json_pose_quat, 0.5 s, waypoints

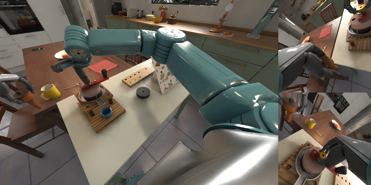R 613 -48 205, 0 0 -100, 99 13 0, 28, tips 17 26 124, 22 68 125, 4 70 124. L 681 197 193, 0 0 -100, -82 57 0, 46, tips 16 -14 124, 21 -74 125, 4 -75 125. Base. Camera 162 -48 495, 57 -41 -71, -59 -81 0
{"right": {"position": [0.613, -0.048, 0.205], "rotation": [0.001, 0.661, 0.751, -0.001], "gripper": 0.028, "thumb": [0.017, 0.026, 0.124], "index": [0.022, 0.068, 0.125], "middle": [0.004, 0.070, 0.124]}, "left": {"position": [0.681, 0.197, 0.193], "rotation": [0.001, 0.463, -0.886, -0.001], "gripper": 0.046, "thumb": [0.016, -0.014, 0.124], "index": [0.021, -0.074, 0.125], "middle": [0.004, -0.075, 0.125]}, "base": [0.000, 0.000, 0.000]}

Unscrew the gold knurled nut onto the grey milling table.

{"right": {"position": [0.617, -0.048, 0.206], "rotation": [-0.002, 0.956, 0.294, 0.003], "gripper": 0.027, "thumb": [0.015, 0.024, 0.125], "index": [0.021, 0.066, 0.126], "middle": [0.004, 0.066, 0.125]}, "left": {"position": [0.681, 0.197, 0.194], "gripper": 0.031, "thumb": [0.017, -0.042, 0.118], "index": [0.020, -0.057, 0.121], "middle": [0.005, -0.065, 0.122]}}
